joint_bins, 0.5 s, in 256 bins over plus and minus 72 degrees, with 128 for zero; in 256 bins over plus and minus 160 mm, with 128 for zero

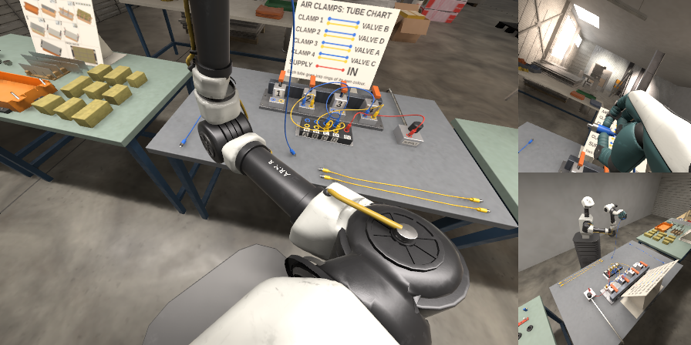R joints 79 -2 114 -42 -106 7, 491 -338 461, 60 -32 -73, 47 -60 65, 2, tips 18 34 106, 18 57 108, 7 45 62, -10 43 55, -22 42 51. Torso joints 266. Base. Camera 102 -49 503, 43 -38 -82, -59 -80 6

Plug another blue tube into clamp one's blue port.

145 130 121 130 131 116 0 128 128 128 128 128 128 128 128 128 128 128 128 128 128 128 128 128 128 128
